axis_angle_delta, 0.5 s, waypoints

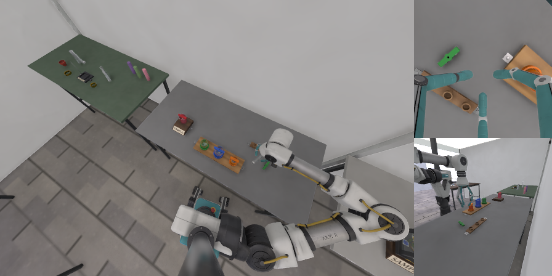R 461 -199 120, 0 1 -100, 7 100 1, 41, tips 0 -27 199, 23 13 199, -24 13 199. Base. Camera 136 12 943, 40 14 -91, 33 -95 -1

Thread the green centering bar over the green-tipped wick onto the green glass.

position: 1.8 -8.7 -5.9; rotation: -0.02 0.00 -1.00 18.1; gripper: 4.1; thumb: 0.0 0.0 0.0; index: 0.0 0.0 0.0; middle: 0.0 0.0 0.0
base: 0.0 0.0 0.0
